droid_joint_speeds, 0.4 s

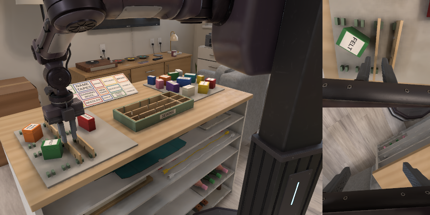R joints 91 79 -98 112 -84 -2 122, 393 -378 168, 0 0 -100, 0 100 0, 110. L joints 89 116 -114 100 -65 -4 -82, 203 587 77, 0 0 -100, 41 -91 0, 22. Torso joints 765. Base. Camera -489 490 467, 87 -28 -41, -31 -95 0

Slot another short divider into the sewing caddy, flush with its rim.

[0.01, 0.00, 0.00, 0.00, -0.01, 0.00, 0.00, 0.00, 0.03, -0.20, -0.43, -0.19, 0.40, 0.05, 0.00, 1.00, -0.003, 0.000, 0.000, 0.000]
